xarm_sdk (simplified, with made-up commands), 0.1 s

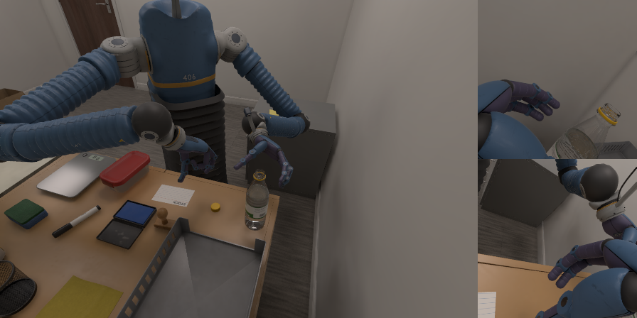R 617 -169 125, 1 -6 -100, -17 98 -6, 68, tips 15 0 143, 24 83 142, 6 83 142, -9 31 71. L 735 -8 154, 60 -77 -21, -79 -62 -1, 116, tips 15 27 139, 23 -111 142, 6 -111 142, -10 -112 137. Camera 1141 -300 609, -68 38 -63, 47 88 2
right.set_servo_cartesian([617.1, -168.9, 124.7, -176.7, 0.0, -170.1])
right.set_gripper_position(500)
right.move_thumb(15.0, -0.3, 142.9)
right.move_index(23.5, 83.0, 142.0)
right.move_middle(6.1, 83.2, 142.2)
right.move_ring(-8.6, 31.5, 70.5)
left.set_servo_cartesian([734.6, -8.0, 154.3, -178.6, -77.9, -53.3])
left.set_gripper_position(850)
left.move_thumb(15.2, 26.8, 138.8)
left.move_index(23.0, -110.9, 142.2)
left.move_middle(6.0, -110.8, 142.1)
left.move_ring(-10.5, -111.5, 137.4)

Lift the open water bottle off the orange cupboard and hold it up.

right.set_servo_cartesian([617.2, -168.9, 124.6, -176.7, 0.0, -170.1])
right.move_thumb(15.1, -0.2, 143.1)
right.move_index(23.6, 83.5, 142.0)
right.move_middle(6.9, 83.1, 141.8)
left.set_servo_cartesian([751.8, -26.5, 143.2, -178.3, -77.9, -53.7])
left.set_gripper_position(816)
left.move_thumb(15.2, 20.3, 140.8)
left.move_index(23.0, -103.1, 142.2)
left.move_middle(6.0, -103.1, 142.1)
left.move_ring(-10.5, -103.8, 137.4)
